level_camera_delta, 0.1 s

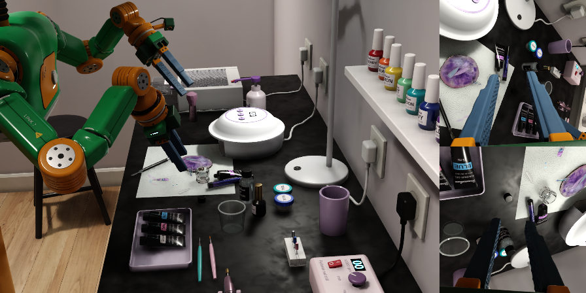R -100 513 1078, 31 87 38, -2 -40 92, 32. L -102 435 1314, 61 69 -39, 41 -70 -58, 36. Camera 1391, -2 41 91, 100 4 0

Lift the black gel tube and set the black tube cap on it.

R505510507491491490500 L518526481518504502500
